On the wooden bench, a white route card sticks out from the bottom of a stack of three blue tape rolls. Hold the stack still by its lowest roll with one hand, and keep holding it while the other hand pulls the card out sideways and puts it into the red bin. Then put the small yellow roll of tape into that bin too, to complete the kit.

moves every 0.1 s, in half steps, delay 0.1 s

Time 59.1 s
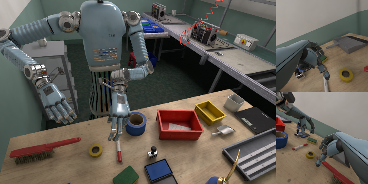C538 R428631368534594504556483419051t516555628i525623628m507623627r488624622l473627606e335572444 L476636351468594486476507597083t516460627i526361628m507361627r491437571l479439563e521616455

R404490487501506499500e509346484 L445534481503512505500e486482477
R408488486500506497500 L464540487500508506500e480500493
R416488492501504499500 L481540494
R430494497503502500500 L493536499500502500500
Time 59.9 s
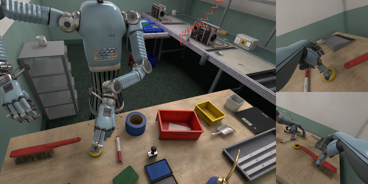C538 R396628364538592503551482416051t516555628i525623628m507623627r488624622l473627606e338543443 L464648347464593491485504599083t516460627i526361628m507361627r491437571l479439563e517615453

hold
hold
hold
L500516497
L500532494
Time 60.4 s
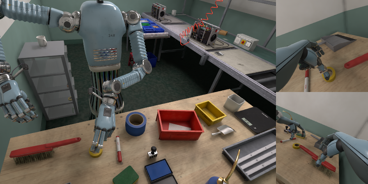C538 R396628364538593503551482416051t516555628i525623628m507623627r488624622l473627606e338543443 L464648347464593491484504599083t516460627i526361628m507361627r491437571l479439563e516616453

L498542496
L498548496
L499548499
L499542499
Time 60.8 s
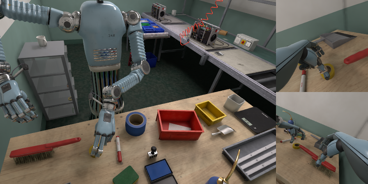C538 R396628364538593503551482416051t516555628i525623628m507623627r488624622l473627606e338543443 L464658346464593491485504599083t516460627i526361628m507361627r491437571l479439563e513618454

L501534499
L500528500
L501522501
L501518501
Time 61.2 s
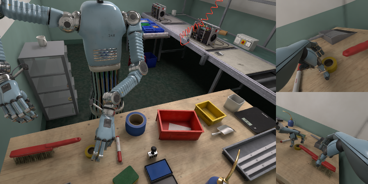C538 R396628364538593503551482416051t516555628i525623628m507623627r488624622l473627606e338543443 L464666346464593491485504599083t516460627i526361628m507361627r491437571l479439563e511619454

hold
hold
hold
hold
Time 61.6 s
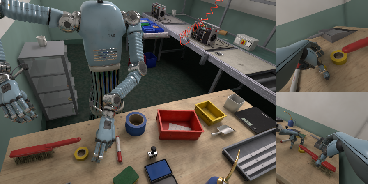C538 R396628364538593503551482416051t516555628i525623628m507623627r488624622l473627606e338543443 L464667346464593491484504599083t516460627i526361628m507361627r491437571l479439563e510619455

L501484501
L500466500501500501500
L496452499e515486489
L487446497500502500500e512482487
